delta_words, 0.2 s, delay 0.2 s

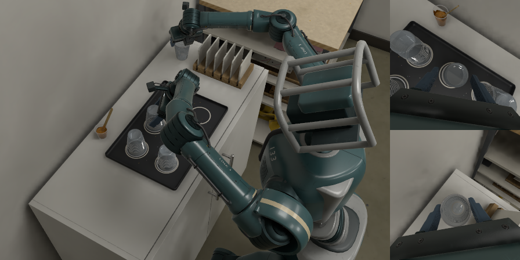R -18 1125 1266, -17 87 47, 93 -1 36, 63. L -98 1139 917, -49 87 8, 15 0 99, 76. Base. Camera 2002, 2 80 60, 100 -3 0

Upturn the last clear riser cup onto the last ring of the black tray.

R up 20 away 1 tipnear 1 close 1 L up 20 B500500500
